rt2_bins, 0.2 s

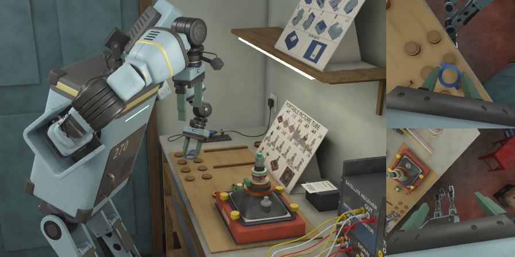R 403 -182 526, 0 0 -100, 0 -100 0, 110. L 128 528 71, -12 -48 -87, -97 23 1, 51. Base. Camera 845 -1352 926, -33 88 -34, 94 34 -2

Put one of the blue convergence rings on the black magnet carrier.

0 128 128 128 128 128 128 0 157 111 145 128 128 128 160 128 128 128
